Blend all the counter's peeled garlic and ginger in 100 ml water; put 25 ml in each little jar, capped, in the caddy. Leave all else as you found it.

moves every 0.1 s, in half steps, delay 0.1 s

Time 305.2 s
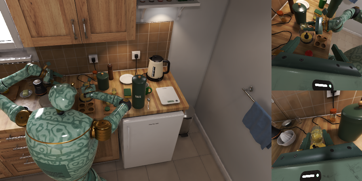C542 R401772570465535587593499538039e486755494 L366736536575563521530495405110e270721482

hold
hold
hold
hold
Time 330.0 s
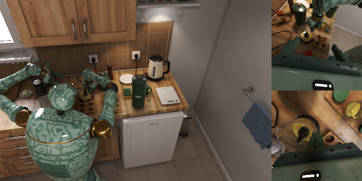C542 R410787556493600504589508455004e463724502 L366736536575563521530495405110e270721482

R500524500
R500512497
R500506497
hold
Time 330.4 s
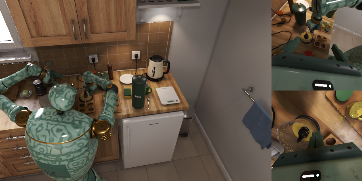C542 R410789556493600505589508455004e463726502 L366736536575563521530495405110e270721482

hold
R499506499499500499531
hold
hold
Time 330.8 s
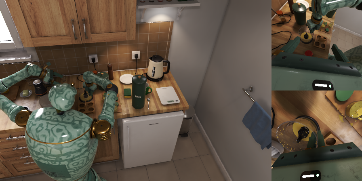C542 R410790556494600504589507455035e463726502 L366736536575563521530495405110e270721482

hold
hold
R501498499
R507472496500504500500
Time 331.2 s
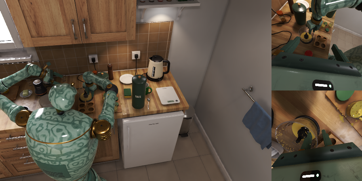C542 R410790556494600504589507455035e463726502 L366736536575563521530495405110e270721482

R517422489500510500500
R544406471500516500500
R582436449500520500500e595434463 L500498497
R609472434500526500500
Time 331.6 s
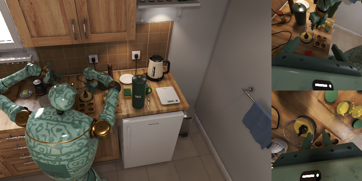C542 R419776551494600506584508446035e474715498 L366736536575563521530495405110e270721482

R619490427500528500500
R620496426499528499500
R620498426497528500500
R593500441497522500500
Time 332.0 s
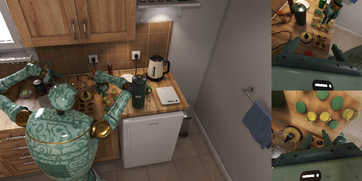C542 R443775536495600507571508431035e499710485 L366736536575563521530495405110e270721482

R547500468
hold
R499500499
hold
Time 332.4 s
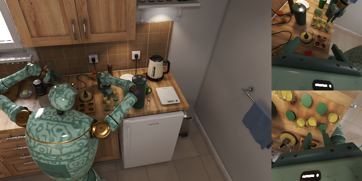C542 R449775532496600506568508427035e504710480 L366736536575563521530495405110e270721482

R503496497 L501494496
R501484499e503498497 L501482496e500492500
R499468499e504494496 L500468497501500499500e501486501
R499454499503500500500e503486494 L500454497e504480504
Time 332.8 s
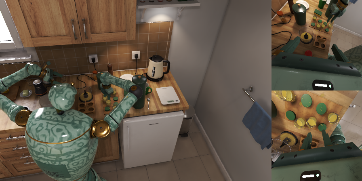C542 R449771532496600506568507427035e504709480 L366733536575563521530496405110e270719482

R500450497e502482493 L499452496e506478506
R501460499e499482496 L499460499e504478504
R500462500e497478497 L500462500e504474501
R499462499e496474496 L500460500e504470501
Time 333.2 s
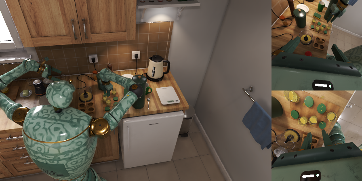C542 R449762532496600507568508427035e504705479 L366724536575563521530496405110e271715483

R500464497e496474496 L500462497e504470501
R501464499e497474497 L501464499e503470500
R500458500e496472496 L500458500e504468501
R500460500500502500500e494472497 L500460500e504468501
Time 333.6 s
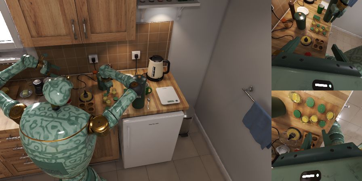C542 R449754532496600507568508428035e504699478 L366716536575563521530496405110e272708483

R499464499e496474499 L500464500e504472501
R500460500e497474497 L500460500e504468501
R500456500e497470497 L500456500e506468503
R500464500e496474499 L500464500e507472502
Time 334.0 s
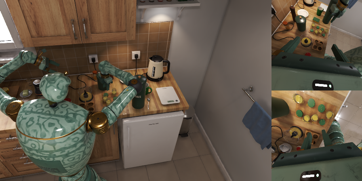C542 R449746532496600507568508427035e503694477 L366707536575563521530496405110e273702484

R500478500e497486500 L501478501e506482503
R500492500499500501500e497500500 Le503500503
hold
hold
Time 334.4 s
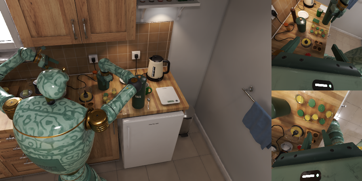C542 R449743532495600506568508427035e502692477 L366705536575563521530496405110e274700484

hold
hold
B500500502
R500498500 B499500511
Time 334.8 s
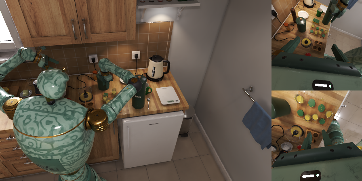C542 R449743532495600506568508427035e502692477 L366705536575563521531496405110e273700484

B496501526
B494502543
B492502557
B491502566
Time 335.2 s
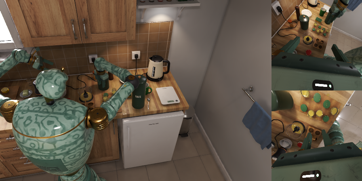C542 R435743535495600506575508435035e494692487 L352705530572563529541496409110e266700468

B490502570
B491503567
B492502559
B494502546
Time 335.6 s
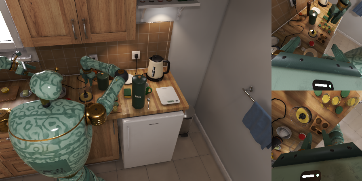C542 R410743537494600505586508450035e477692501 L329705516565563543557496418110e257700440

B496501530
B498501513
hold
hold
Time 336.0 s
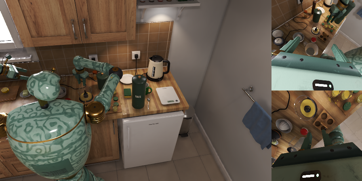C542 R403743537494600505589508455035e472692505 L323705512563563546562496421110e255700431

hold
hold
hold
hold
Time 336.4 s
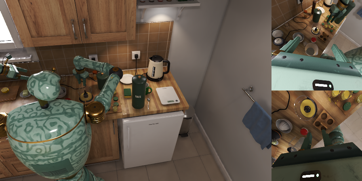C542 R403743537493600505589508455035e472692505 L323705512563563546562496421110e255700431

hold
hold
hold
hold
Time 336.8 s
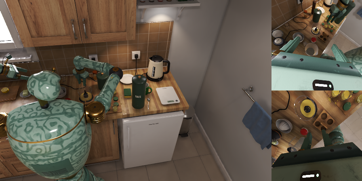C542 R403743537493600505589508455035e472692505 L323705512563563546562496421110e255700431

hold
R540532489500474497523
R580568479501450496500
R602586473502438493500
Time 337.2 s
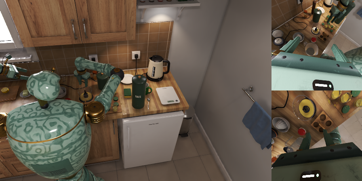C542 R410750535494600504595506471058e479698503 L323705512563563546562496421110e255700431

R602584473502436493500
R597582473500436494500
R595584472499436493500
R598584472499436493500
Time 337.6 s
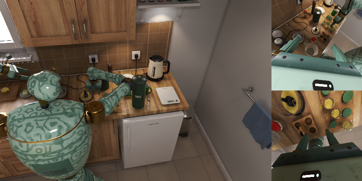C542 R431767530497600502599503516058e495710493 L323705512563563546562496421110e255700431

R595586475500438494500
R578596480499446496500
R555598485499458496500
R528566492499476499500
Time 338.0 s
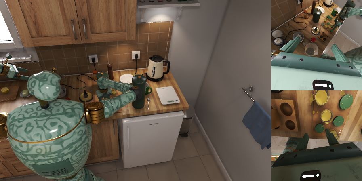C542 R447787525500600500585500552058e504719483 L324704512563563546562496421110e255700431

R509524497500490500500
hold
hold
hold
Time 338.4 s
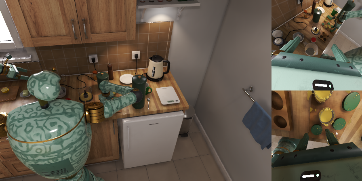C542 R448790525500600500583500556058e505720483 L323704512563563546562496421110e255700431

hold
hold
R500526497
R499550496
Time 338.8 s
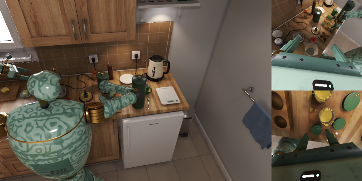C542 R448792525500600500583500556058e504721483 L323704512563563546562496421110e255700431

R497550497
R497534497
R499516499
hold
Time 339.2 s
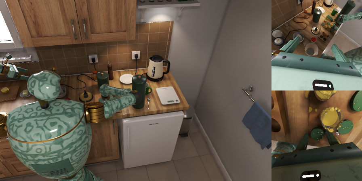C542 R448800525500600500583500556058e503724483 L323705512563563546562496421110e255700431

R500498500
hold
hold
hold
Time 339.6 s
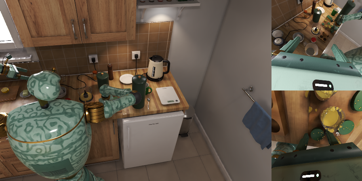C542 R448800525500600500583500556058e503724483 L323705512563563546562496421110e255700431

hold
hold
hold
R500500500500500500460
